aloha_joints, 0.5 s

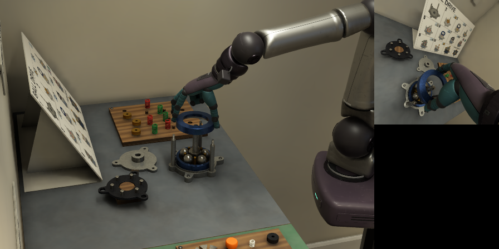R joints -50 0 -26 98 -27 54 49, 496 124 128, 1 0 -100, 97 -26 1, 94, tips 15 -7 124, 24 103 125, 6 102 126, -11 42 56, -22 42 51. Torso joints 494. Base. Camera 454 1466 844, 4 -88 -48, -100 -6 3
[-0.865, 0.007, -0.461, 1.709, -0.476, 0.940, 0.854, 0.98, 0.015, -0.007, 0.124, 0.024, 0.103, 0.125, 0.006, 0.102, 0.126, -0.011, 0.042, 0.056, -0.022, 0.042, 0.051, 0.494, 0.000, 0.000, 0.000]

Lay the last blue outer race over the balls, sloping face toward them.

[-0.858, 0.006, -0.463, 1.736, -0.483, 0.912, 0.860, 0.83, 0.016, 0.036, 0.124, 0.022, 0.079, 0.128, 0.006, 0.083, 0.126, -0.011, 0.043, 0.056, -0.021, 0.041, 0.051, 0.494, 0.000, 0.000, 0.000]
